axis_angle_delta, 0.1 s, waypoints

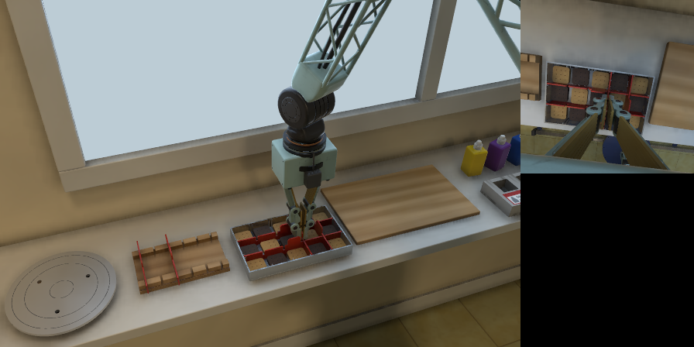R 665 282 47, 0 0 -100, -1 -100 0, 2. Camera -145 655 873, 76 -26 -60, -33 -94 -1

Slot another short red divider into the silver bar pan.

position: 0.0 0.0 0.0; rotation: -0.07 -1.00 -0.06 0.7; gripper: 0.0
